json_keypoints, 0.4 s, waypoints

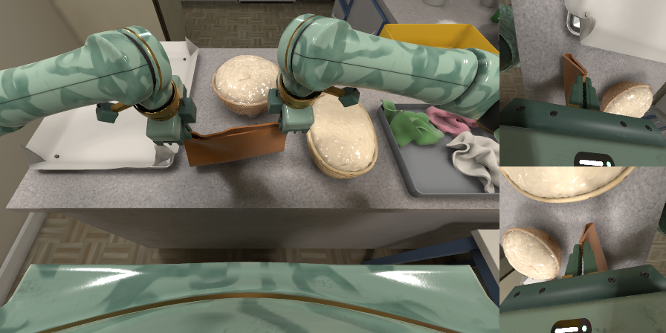R 438 -75 138, 29 3 -96, -95 -8 -29, 5. L 413 140 135, 29 -2 -96, 96 1 29, 3. Base. Head 0 60. Camera 119 0 498, 50 0 -87, 0 -100 0
{"right": {"points": [403.4, -78.7, 252.4, 450.5, -74.1, 141.4, 426.4, -76.2, 134.0]}, "left": {"points": [378.9, 142.9, 250.3, 424.2, 140.3, 138.6, 402.1, 139.9, 132.0]}, "base": [0.0, 0.0, 0.000], "head": [0.002, 1.049]}

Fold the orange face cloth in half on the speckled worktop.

{"right": {"points": [422.3, -88.7, 305.6, 474.9, -86.1, 197.0, 449.4, -87.3, 188.0]}, "left": {"points": [405.6, 130.6, 304.2, 454.3, 127.6, 194.0, 435.4, 129.0, 187.5]}, "base": [0.0, 0.1, 0.000]}
